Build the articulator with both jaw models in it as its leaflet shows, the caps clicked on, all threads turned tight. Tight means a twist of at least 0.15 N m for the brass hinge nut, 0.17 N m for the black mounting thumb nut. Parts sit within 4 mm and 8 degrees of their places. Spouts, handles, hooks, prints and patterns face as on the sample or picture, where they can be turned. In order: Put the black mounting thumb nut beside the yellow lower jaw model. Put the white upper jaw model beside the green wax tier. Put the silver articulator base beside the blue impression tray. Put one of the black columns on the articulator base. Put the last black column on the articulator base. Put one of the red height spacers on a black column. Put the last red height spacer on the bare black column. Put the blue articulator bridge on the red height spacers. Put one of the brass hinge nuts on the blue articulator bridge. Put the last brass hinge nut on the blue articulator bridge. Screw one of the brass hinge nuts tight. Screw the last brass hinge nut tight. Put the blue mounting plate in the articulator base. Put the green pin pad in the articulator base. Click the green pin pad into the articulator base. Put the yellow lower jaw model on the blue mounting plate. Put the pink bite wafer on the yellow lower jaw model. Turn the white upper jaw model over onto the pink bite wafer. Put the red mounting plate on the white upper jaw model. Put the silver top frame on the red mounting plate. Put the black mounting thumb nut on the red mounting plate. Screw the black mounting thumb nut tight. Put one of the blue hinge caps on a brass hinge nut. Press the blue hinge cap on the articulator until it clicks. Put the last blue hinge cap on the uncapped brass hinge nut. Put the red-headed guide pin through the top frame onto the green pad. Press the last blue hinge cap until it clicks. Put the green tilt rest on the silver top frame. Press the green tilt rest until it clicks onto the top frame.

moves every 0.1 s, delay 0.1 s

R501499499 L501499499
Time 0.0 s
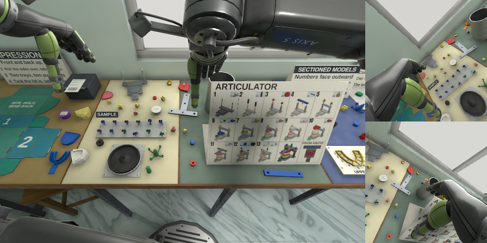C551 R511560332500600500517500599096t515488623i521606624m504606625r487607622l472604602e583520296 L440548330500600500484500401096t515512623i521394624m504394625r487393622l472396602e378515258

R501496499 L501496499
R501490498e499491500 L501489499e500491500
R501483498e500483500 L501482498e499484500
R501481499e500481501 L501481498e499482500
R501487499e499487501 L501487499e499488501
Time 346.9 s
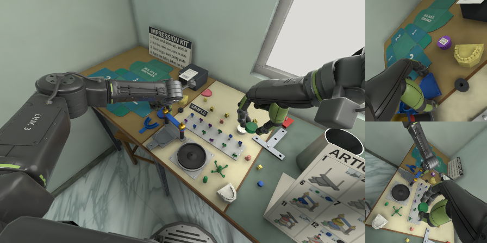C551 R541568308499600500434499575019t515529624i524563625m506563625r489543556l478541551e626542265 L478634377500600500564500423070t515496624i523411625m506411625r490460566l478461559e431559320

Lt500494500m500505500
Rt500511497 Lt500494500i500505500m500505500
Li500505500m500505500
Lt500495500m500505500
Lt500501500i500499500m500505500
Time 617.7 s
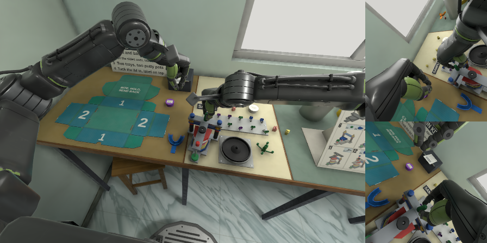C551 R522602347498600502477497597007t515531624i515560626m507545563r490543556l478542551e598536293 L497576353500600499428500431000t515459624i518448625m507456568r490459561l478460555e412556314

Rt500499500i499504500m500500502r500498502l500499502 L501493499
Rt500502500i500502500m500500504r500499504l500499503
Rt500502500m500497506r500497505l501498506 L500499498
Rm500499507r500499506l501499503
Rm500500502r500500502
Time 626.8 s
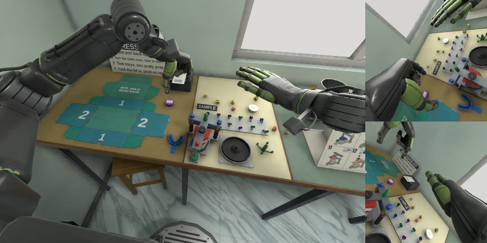C551 R554583341478588542459453578029t556604574i527643597m504654602r482645597l460623585e631535253 L497575353500600499428500431047t515496625i515410626m506457574r490460566l478461559e412555314

hold
hold
hold
hold
hold
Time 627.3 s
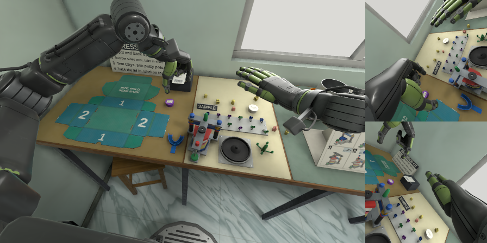C551 R554583341478588542459453578029t556604574i527643597m504654602r482645597l460623585e631535253 L497575353500600499428500431047t515496625i515410626m506457574r490460566l478461559e412555314

hold
hold
hold
hold
hold
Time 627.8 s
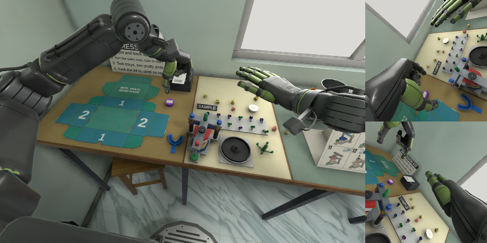C551 R554583341478588542459453578029t556604574i527643597m504654602r482645597l460623585e631535253 L497575353500600499428500431047t515496625i515410626m506457574r490460566l478461559e412555314

done
